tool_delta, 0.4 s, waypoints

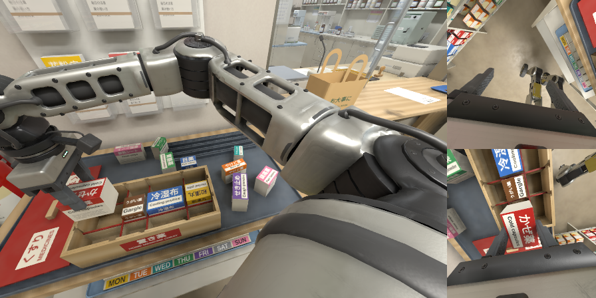R -306 303 209, 0 100 1, 27 1 -96, 55. L -422 270 -163, 0 100 0, 56 0 83, 110. Base. Head -46 41. Camera 466, 0 65 76, 100 0 0

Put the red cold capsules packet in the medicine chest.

R499502508499500499497 L500500500
